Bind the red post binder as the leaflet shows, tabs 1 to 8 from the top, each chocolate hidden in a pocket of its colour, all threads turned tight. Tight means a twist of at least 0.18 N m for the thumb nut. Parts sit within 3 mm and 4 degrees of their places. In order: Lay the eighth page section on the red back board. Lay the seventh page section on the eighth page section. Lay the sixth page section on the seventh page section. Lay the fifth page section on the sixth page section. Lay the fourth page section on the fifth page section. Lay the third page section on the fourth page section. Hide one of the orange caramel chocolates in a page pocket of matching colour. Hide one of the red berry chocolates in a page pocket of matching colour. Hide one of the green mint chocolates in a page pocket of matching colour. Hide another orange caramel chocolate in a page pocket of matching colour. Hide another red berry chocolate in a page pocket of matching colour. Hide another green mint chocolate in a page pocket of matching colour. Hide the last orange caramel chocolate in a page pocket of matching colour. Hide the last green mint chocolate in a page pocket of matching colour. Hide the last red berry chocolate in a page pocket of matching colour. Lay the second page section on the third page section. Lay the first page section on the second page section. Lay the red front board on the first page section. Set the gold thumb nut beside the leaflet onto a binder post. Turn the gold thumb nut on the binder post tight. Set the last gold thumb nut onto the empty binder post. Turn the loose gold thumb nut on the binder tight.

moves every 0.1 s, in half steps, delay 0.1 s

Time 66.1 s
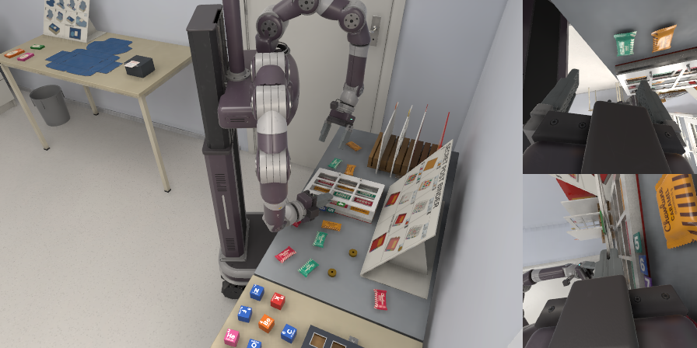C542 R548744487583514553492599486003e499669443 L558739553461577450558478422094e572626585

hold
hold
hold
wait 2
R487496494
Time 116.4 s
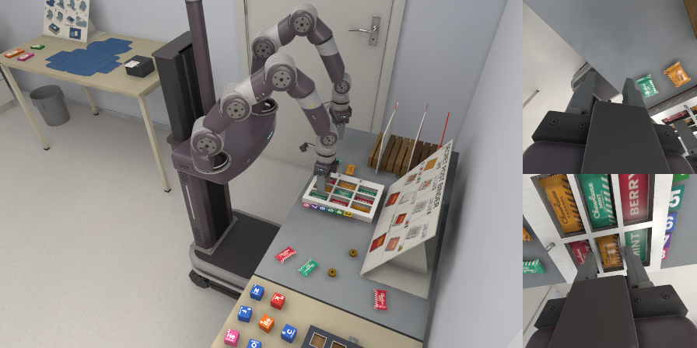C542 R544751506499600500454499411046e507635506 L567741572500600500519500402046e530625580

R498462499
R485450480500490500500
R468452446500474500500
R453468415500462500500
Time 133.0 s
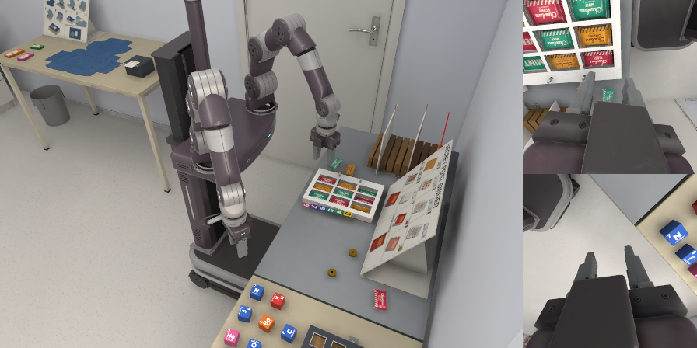C542 R471741432500600500545500411046e460623465 L546733522500600500426500568046e517625558

B502499504
B509496516
B519493533
B528490548
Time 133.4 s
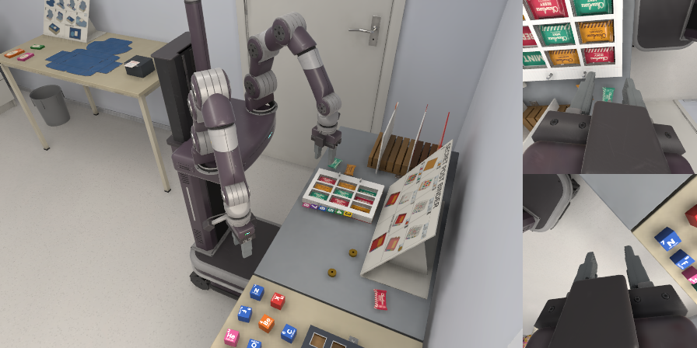C542 R476740431500600500548500412046e463623463 L548733524500600499424501565046e518625558

R505502498 B534488558
B537487564
B536488564
B533489560
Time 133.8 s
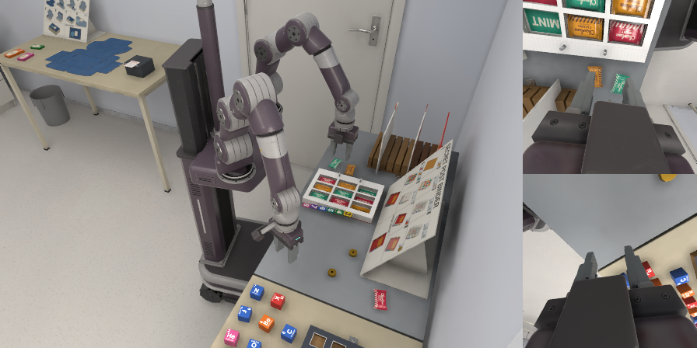C542 R511741424500600500564500423046e489623455 L565733529500600500413500550046e527625558

B528490550
B521492537
B511496520
hold
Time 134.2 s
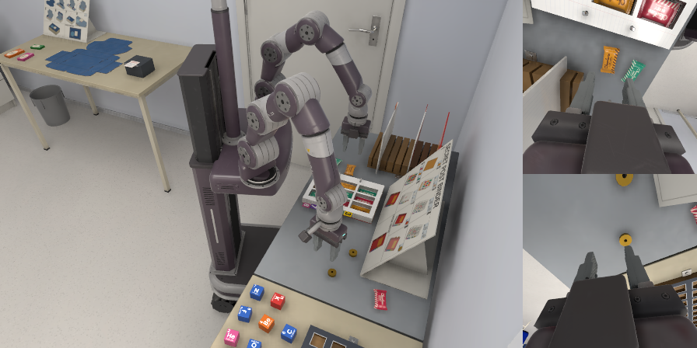C542 R536741425500600500574500432046e514622452 L576733536500600500407500538046e534624560

hold
hold
hold
hold
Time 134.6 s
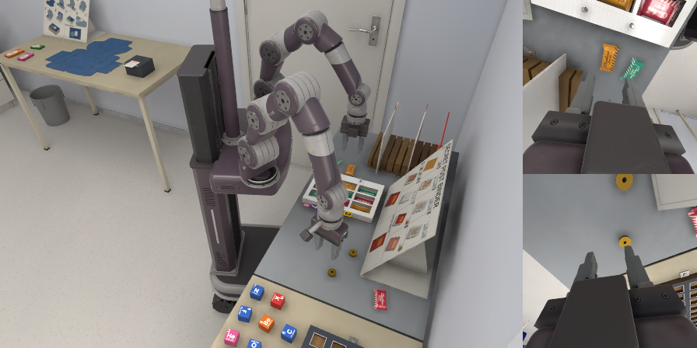C542 R536741425500600500574500432046e515622452 L575733536500600499407500538046e535624560

hold
hold
hold
L497492501
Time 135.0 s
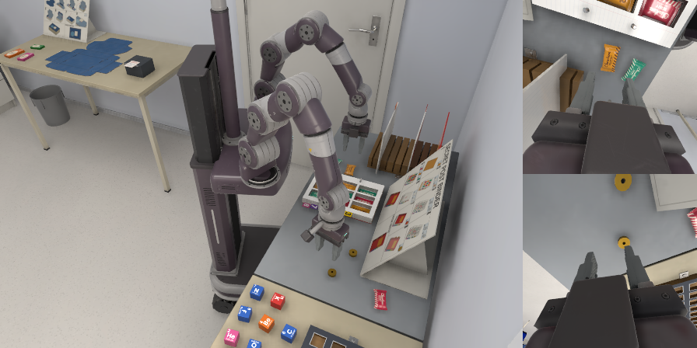C542 R536741425500600500574500432046e515623452 L575733536500600500407500538046e535625560

L498494499
L497532497
L498574495500502500500
L499576497
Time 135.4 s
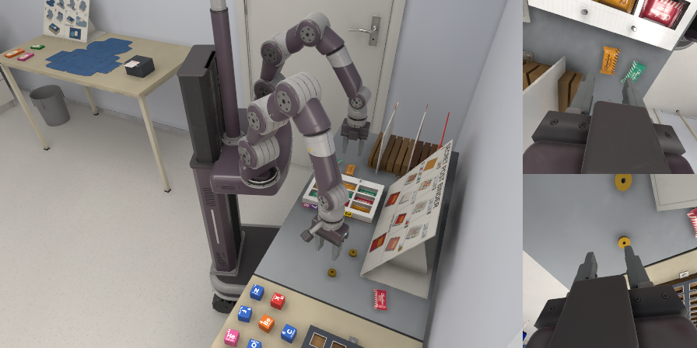C542 R536741425500600500574500432046e515623452 L575738535500600500407500538046e536626559

L500556500501500498500
L497528501
hold
hold
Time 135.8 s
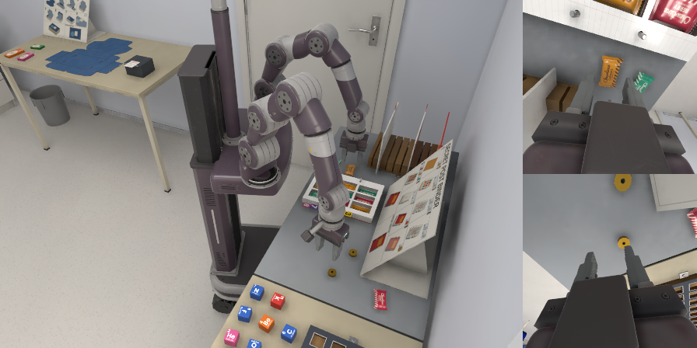C542 R536741425500600500574500432046e515622452 L575748535500600500408500538046e542633554

hold
L501512503
L502528505500502500500
L500534504
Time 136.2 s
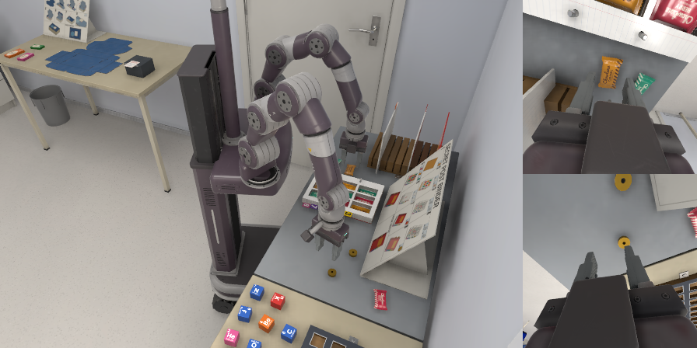C542 R536741425500600500574500432046e515623452 L575750535500600500408500538046e543634554

L498532504
L498524504
L498518504
L499508502
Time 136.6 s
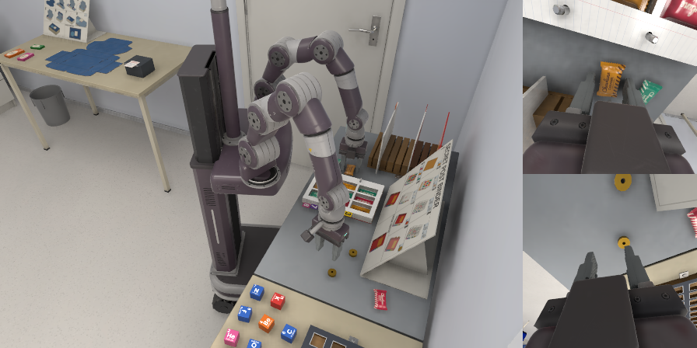C542 R536741425500600500574500432046e515623452 L576757535500600500408500539046e547638552

hold
hold
L497500501500500500483
hold
hold
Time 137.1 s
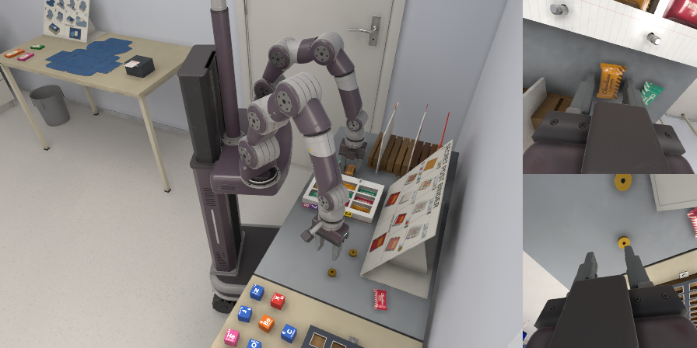C542 R536741425500600500574500432046e515623452 L576758535500600500408500539046e547639552

hold
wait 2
L499474502
L500448496500494500500
L503434469502472501500
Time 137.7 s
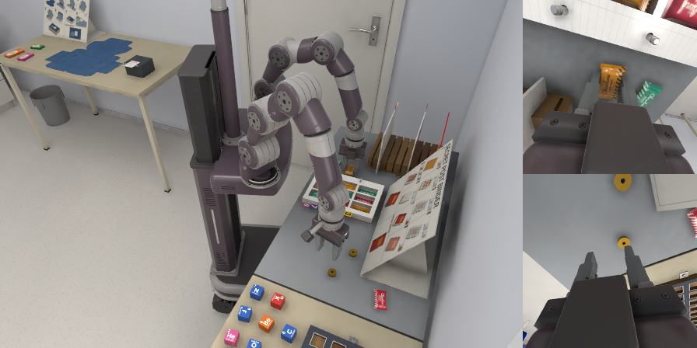C542 R536741425500600500574500432046e515623452 L576756535500600500408500539032e546638552

L504434438505448504500
L507448413506432505500
L506468401508426506500
L500484394507424503500
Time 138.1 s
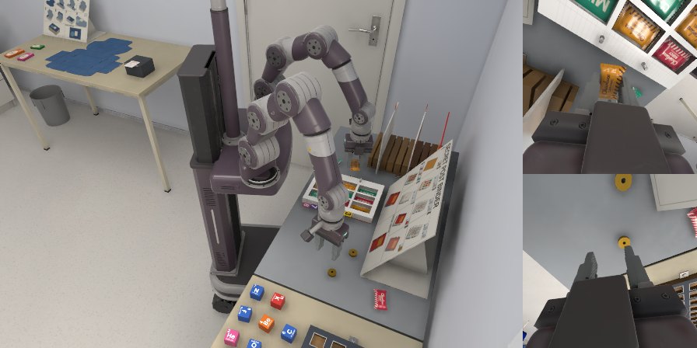C542 R536741425500600500574500432046e515623452 L577742523498600504400498505032e541633548

L496496393504422502500
L493506396499422497500
L489512400496424494500
L487516404495426491500
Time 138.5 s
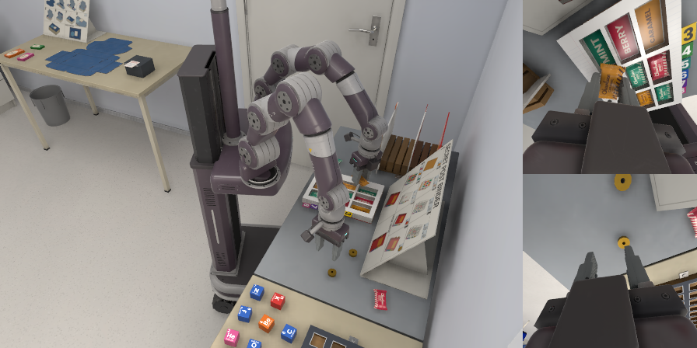C542 R536741425500600500574500432046e515622452 L576741500494600506414498449032e542641536

L489518414493432490500
L492524437494450493500
L493528462495470496500
L497518483497486497500
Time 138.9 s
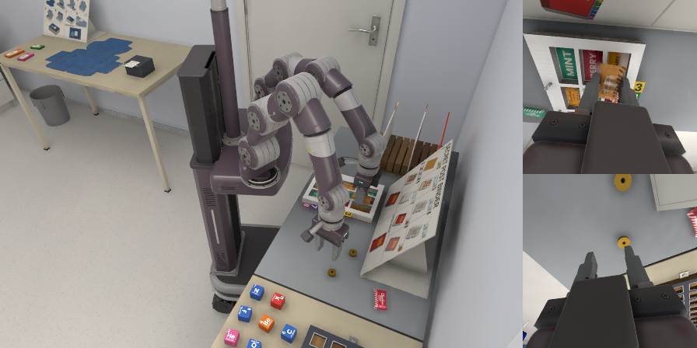C542 R536741425500600500574500432046e515622452 L574745482499600501448501415032e541649526

L497506497
L497500501498498499500
hold
hold
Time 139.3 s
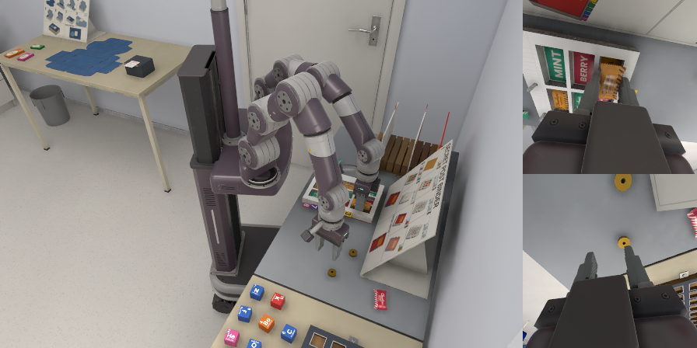C542 R536741425500600500574500432046e515622452 L574748479500600500454500411032e540651525

L501506503
L503512503501500498500
L503510503
L499506502
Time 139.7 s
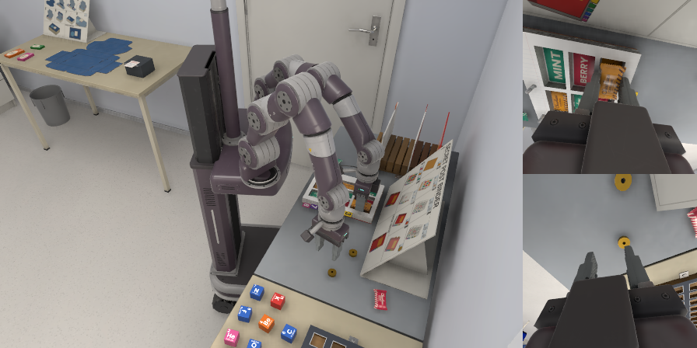C542 R536741425500600500574500432046e515622452 L574749479500600500454500411032e541652525

hold
hold
hold
L499498502500500500514
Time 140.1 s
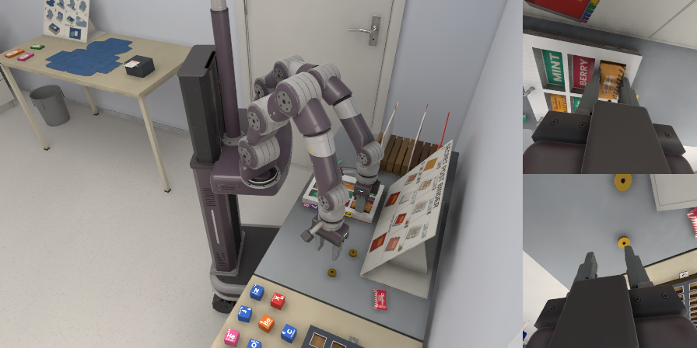C542 R536741425500600500574500432046e515622452 L574750479501600500454501411032e541652524

hold
hold
hold
R499490511 L498484504
R504474526 L498460504
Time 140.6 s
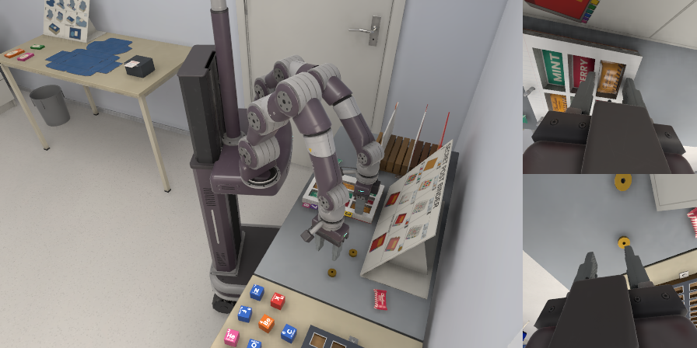C542 R536741425500600500574500432046e515622452 L575750479501600500454501411046e541652524

R509472553500498500500 L500450529500492500500
R517482587 L503454570500480500500
R522494609500498500500 L506470602500472500500
R525502619 L509484619500468500500
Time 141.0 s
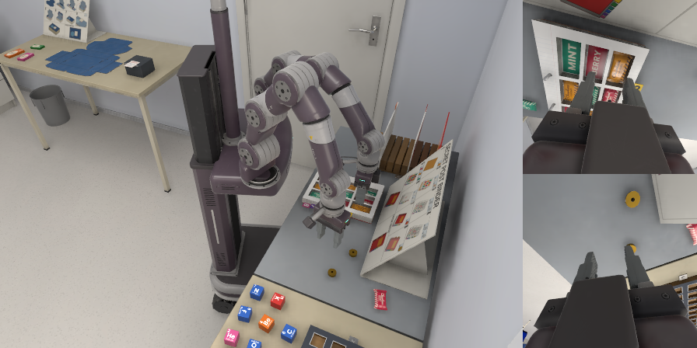C542 R539736436500600500574500433046e514618461 L575742486501600500461501408046e540644530

R525506619503498499500 L510496621502466501500
R524506621503496499500 L508500622502464501500
R522506620 L508500622502466501500
R522504620504498500500 L508500622502466501500
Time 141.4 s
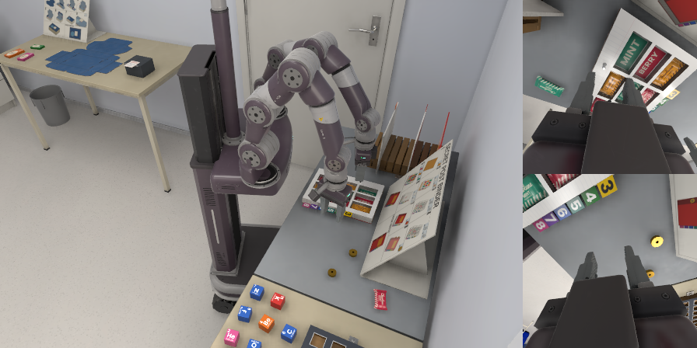C542 R545737461499600499576499434046e518617474 L577740512501600500485500401046e540634545

R523504623504498500500 L508500622502466501500
R523506623503496499500 L507498624503466499500
R523508623 L509498625501464498500
R523508623505498498500 L507498624502464501500
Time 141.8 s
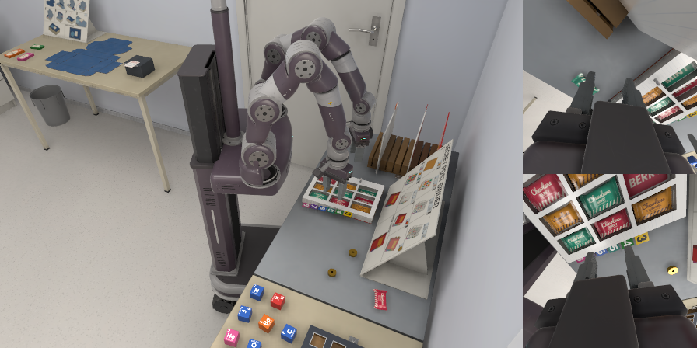C542 R550739487499600498577499436046e522618487 L580740539500600500510500401046e541629559

R523510623505498498500 L509498623502466501500
R523510618504496500500 L508498622503466499500
R523508618 L508498622503466499500
R522508620503498499500 L508498621502466501500
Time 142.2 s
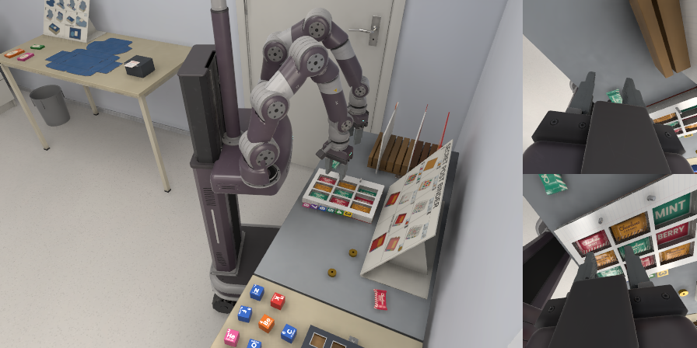C542 R555741509500600499578499437046e526622501 L582740562500600499533499406046e541627573

R521510617503498499500 L508500621502466501500
R520514610503498499500 L508500622503466499500
R516520589503498499500 L507500618504466500500
R510526560504498500500 L508498616504466500500
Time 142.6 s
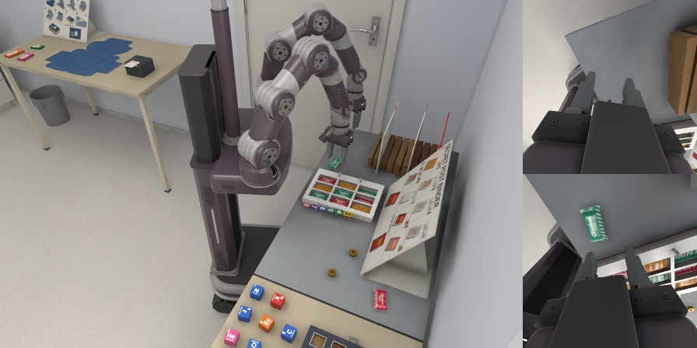C542 R561744537500600498579499439046e530628516 L584740592500600499559499419046e543627586

R505522528 L506498597503472499500
R502510510 L504498572502480501500
R499502502 L502498543502488501500
L501498518
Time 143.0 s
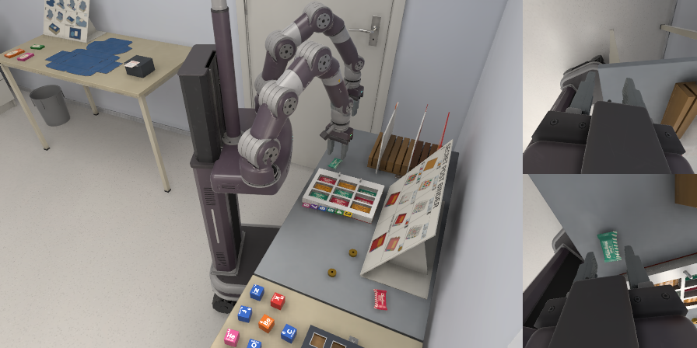C542 R563748546500600499579500439046e532633521 L585740612500600499573499432046e544630597

hold
hold
hold
hold
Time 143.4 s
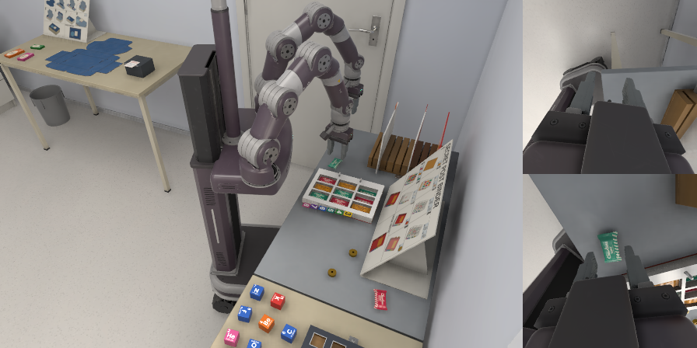C542 R563748546500600500579500439046e532633521 L586740616500600500576500435046e544630598

R499498497 L499498497
L498498495
R497498497
hold
hold
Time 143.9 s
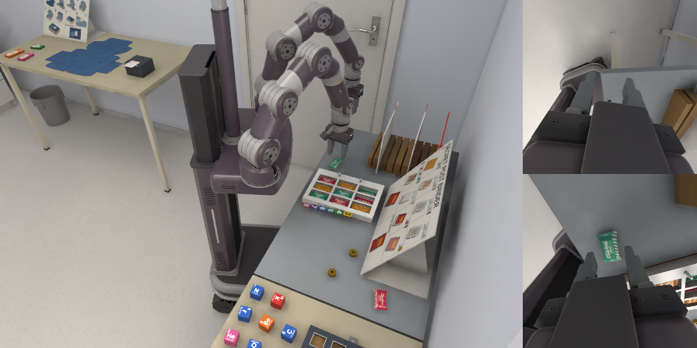C542 R563748546500600500579500439046e532633521 L586740615500600500576500435046e544630598

hold
R495514496500498500500
R492530494500496500500
R492536494500496500500
R494534495
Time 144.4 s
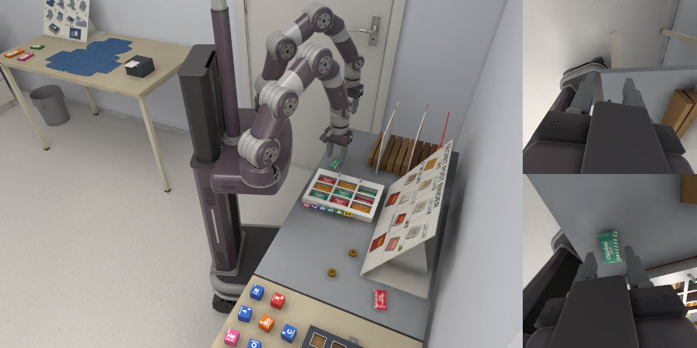C542 R562752545500600500580500440046e533635522 L586740615500600500576500435046e544630598

R495528496500498500500
R497520497
R498510499
hold
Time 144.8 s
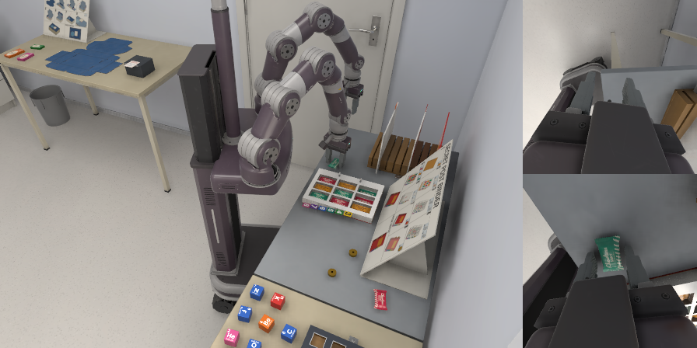C542 R561758545500600500581500442046e536639524 L586740615500600500576500435046e544630598

R498498499501500498500
hold
hold
R498498499500500500483
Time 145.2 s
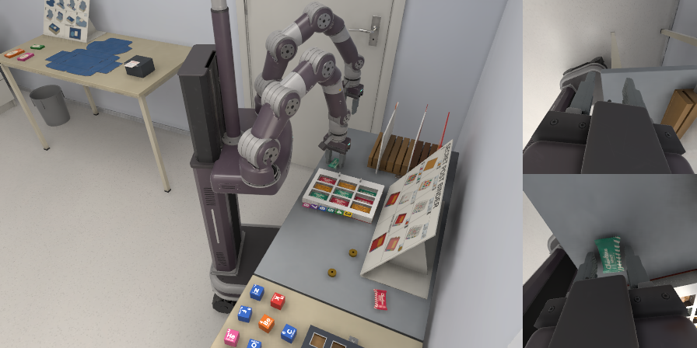C542 R561758545500600500581500442046e536639524 L586740615500600500576500435046e544630598

hold
hold
hold
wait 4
R499476497
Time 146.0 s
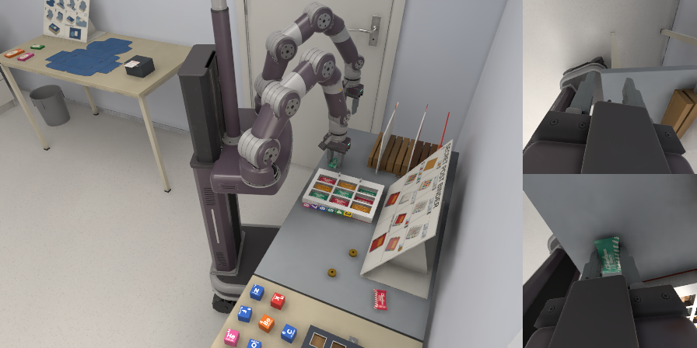C542 R561758545500600500581500442032e536639524 L586740615500600500576500435046e544630598

R503452493500506500500
R516444470500528500500
R533446447500550500500
R542458431499564502500
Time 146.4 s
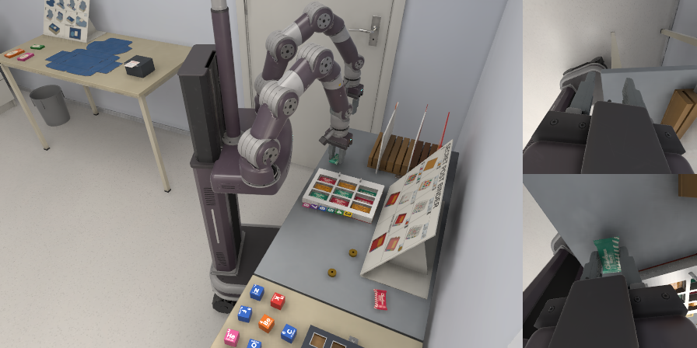C542 R563750542500600500575500434032e533634520 L586740615500600500576500435046e544630598

R547468422499572502500
R547476418500574500500
R546480415498574499500
R545488413498574499500
